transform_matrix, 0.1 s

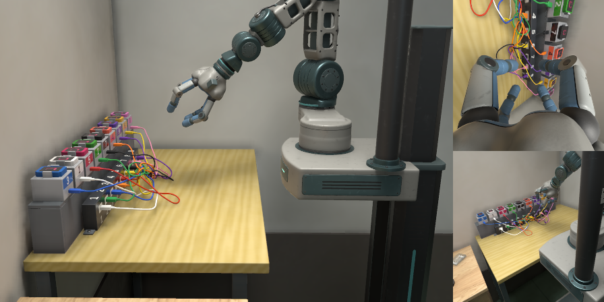R 459 -72 217, 71 2 -71, 52 -69 50, 60, tips 0 -40 158, 39 0 158, 0 40 158, -39 0 158. Base. Camera 267 1257 479, 5 -96 -27, -100 -5 0
matrix: 0.481 0.519 0.707 0.459 0.722 -0.692 0.017 -0.072 0.498 0.502 -0.707 0.217; gripper: 0.060; thumb: 0.000 -0.040 0.158; index: 0.039 0.000 0.158; middle: 0.000 0.040 0.158; ring: -0.039 0.000 0.158
base: 0.000 0.000 0.000

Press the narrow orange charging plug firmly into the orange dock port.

done
